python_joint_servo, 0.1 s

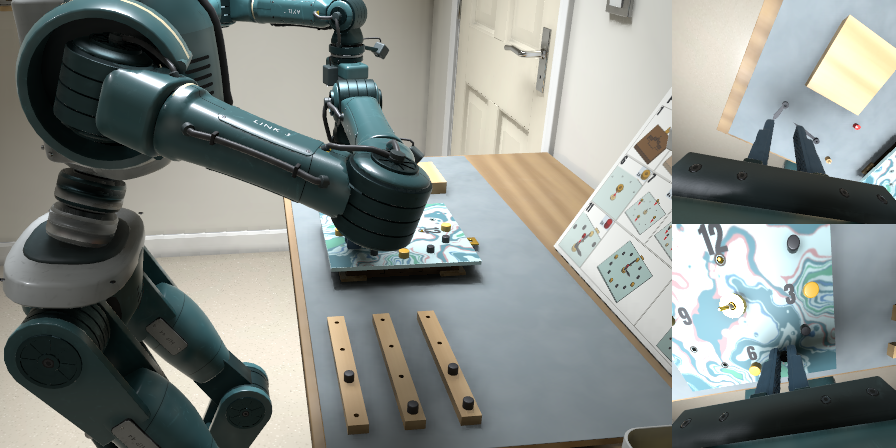R joints 71 24 -85 117 -106 95 -91, 337 -37 55, 0 0 -100, 4 -100 0, 10. L joints 88 81 -89 117 -91 90 -128, 374 371 121, 0 0 -100, 27 -96 0, 28. Torso joints 378. Base. Camera 218 -958 498, 9 91 -41, 99 -10 0
right.servo_j([1.240, 0.421, -1.478, 2.042, -1.857, 1.662, -1.586])
right.gripper.move(0.010)
left.servo_j([1.539, 1.408, -1.550, 2.039, -1.581, 1.566, -2.235])
left.gripper.move(0.028)
torso.move(0.378)
base.move(0.000, 0.000, 0.000)

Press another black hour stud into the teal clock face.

right.servo_j([1.240, 0.421, -1.477, 2.040, -1.856, 1.662, -1.589])
right.gripper.move(0.021)
